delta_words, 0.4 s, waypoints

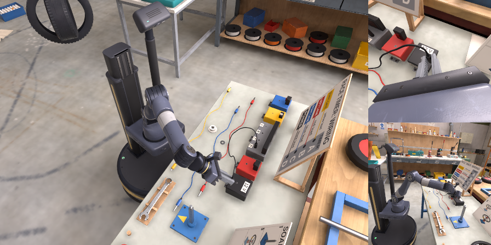R 148 950 539, 79 60 -12, 8 -29 -96, 12. Base. Camera 1059, -3 74 67, 100 4 0

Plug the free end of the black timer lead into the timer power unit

R right 24 down 10 away 19 tipaway 15 cw 11 tipright 9 close 12
